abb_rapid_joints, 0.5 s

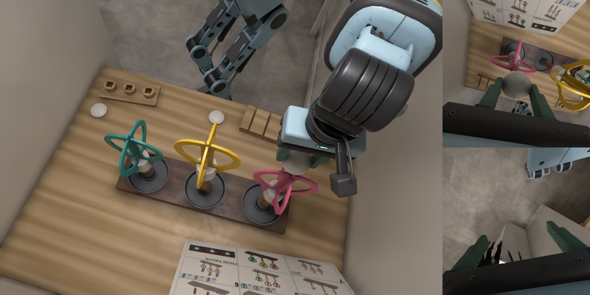R joints 47 115 21 135 -44 99 -131, 255 -338 399, 0 0 -100, 0 100 0, 110. L joints 52 118 -28 66 114 -99 -161, 265 744 382, 1 -1 -100, 80 -61 1, 50. Torso joints 397. Base. Camera 489 826 834, -22 -32 -92, -90 43 7
T_ROB_R: MoveAbsJ [47.0,114.5,20.7,134.8,-43.9,99.2,-130.9], vmax, fine, tool0;
T_ROB_R: g_MoveTo 110.0;
T_ROB_L: MoveAbsJ [52.4,117.8,-28.1,66.4,114.1,-99.1,-161.4], vmax, fine, tool0;
T_ROB_L: g_MoveTo 50.1;
Set_torso [396.7];
Set_base [0.0,0.0,0.0];

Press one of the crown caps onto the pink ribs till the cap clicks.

T_ROB_R: MoveAbsJ [47.0,114.6,20.8,134.7,-43.9,99.2,-130.9], vmax, fine, tool0;
T_ROB_L: MoveAbsJ [51.4,116.0,-29.0,63.4,112.7,-97.5,-163.9], vmax, fine, tool0;
T_ROB_L: g_MoveTo 40.2;
Set_base [-0.1,0.0,0.0];
